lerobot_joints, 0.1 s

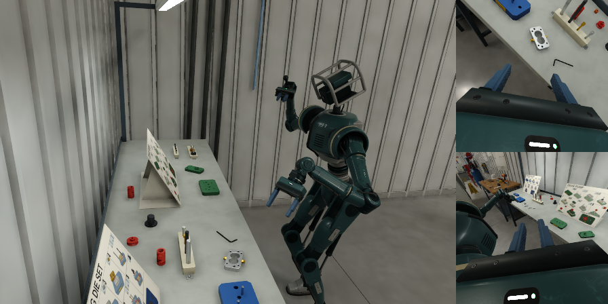R joints 1 65 67 135 -46 77 -7, 253 -256 433, 52 82 -23, 85 -51 10, 25. L joints 8 60 10 115 -146 88 49, 471 509 158, 58 39 -72, 60 -80 5, 82. Torso joints 426. Base. Camera 888 1621 817, -17 -92 -35, -99 16 6
{"right_j1.pos": 1.2, "right_j2.pos": 64.9, "right_j3.pos": 66.6, "right_j4.pos": 134.7, "right_j5.pos": -45.7, "right_j6.pos": 76.6, "right_j7.pos": -7.4, "right_grip.pos": 23, "left_j1.pos": 8.4, "left_j2.pos": 59.7, "left_j3.pos": 9.8, "left_j4.pos": 115.0, "left_j5.pos": -145.6, "left_j6.pos": 88.5, "left_j7.pos": 49.0, "left_grip.pos": 75, "t1.pos": 425.6, "forward.pos": 0.0, "left.pos": 0.0, "turn_left.pos": 0.0}

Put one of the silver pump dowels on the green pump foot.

{"right_j1.pos": 1.2, "right_j2.pos": 64.9, "right_j3.pos": 66.6, "right_j4.pos": 134.7, "right_j5.pos": -45.7, "right_j6.pos": 76.6, "right_j7.pos": -7.4, "right_grip.pos": 23, "left_j1.pos": 16.1, "left_j2.pos": 58.8, "left_j3.pos": 0.3, "left_j4.pos": 108.0, "left_j5.pos": -150.6, "left_j6.pos": 92.0, "left_j7.pos": 54.8, "left_grip.pos": 75, "t1.pos": 425.7, "forward.pos": 0.0, "left.pos": 0.0, "turn_left.pos": 0.0}
